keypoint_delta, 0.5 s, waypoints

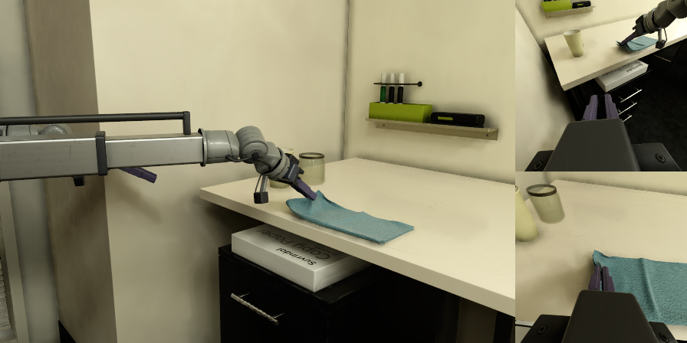R 125 286 1024, 59 60 54, 68 0 -73, 2. L -269 254 1078, 86 47 19, 21 0 -98, 13. Camera 1068, 0 22 98, 100 0 0

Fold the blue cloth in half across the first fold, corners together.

R504489483509477514515477508
